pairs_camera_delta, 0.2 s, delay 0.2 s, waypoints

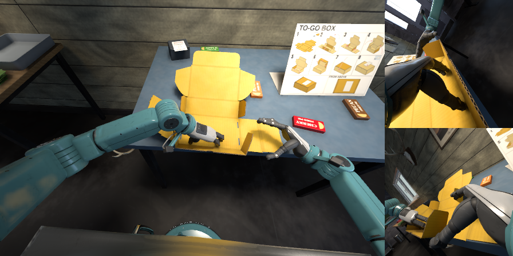R 250 34 531, -99 6 11, 0 -90 43, 96, tips 15 -21 118, 21 114 121, 5 115 120. L 46 56 585, 4 37 93, -100 -4 6, 92, tips 16 6 124, 21 -101 125, 4 -100 125. Base. Head 4 54. Camera 1325, 0 -59 -81

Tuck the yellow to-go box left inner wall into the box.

R: position x=+15 y=-29 z=+3 rotation rx=-3.0 ry=-0.2 rz=-1.1 thumb thumb_x=+0 thumb_y=+0 thumb_z=-1 index index_x=+0 index_y=+4 index_z=-3 middle middle_x=+0 middle_y=+0 middle_z=+0 | L: position x=+0 y=+24 z=-18 rotation rx=+0.1 ry=+0.3 rz=-0.4 thumb thumb_x=-1 thumb_y=+0 thumb_z=+0 index index_x=+0 index_y=+0 index_z=+0 middle middle_x=+0 middle_y=+0 middle_z=+0 | base forward=+1 left=+0 turn_left=+0.0 | head pan=+0.1 tilt=+0.0
